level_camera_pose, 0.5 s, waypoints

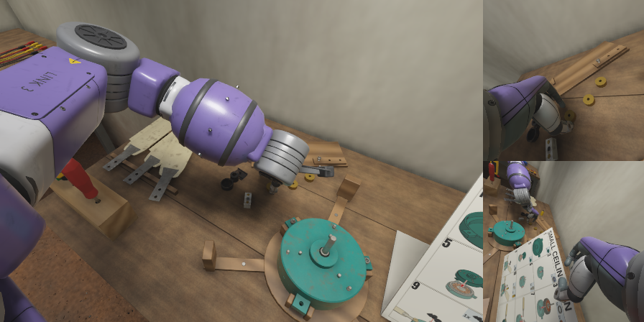R 478 168 55, 0 100 0, -34 0 94, 16, tips 17 25 106, 17 69 108, 6 44 74, -10 40 66. L 75 457 357, 0 100 0, 1 1 -100, 20, tips 15 -23 124, 15 -71 125, 6 -43 73, -10 -40 66. Base. Head 32 47. Camera 490, 0 73 68, 100 0 0
R619542264500600500466500594016t500500500i500500500m500500500r500500500 L519614339500600500501501400020t500500500i500500500m500500500r500500500 B500500500 E500500

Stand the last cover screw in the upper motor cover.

L527609345500600502501502400010t501491499i501509499r500500499
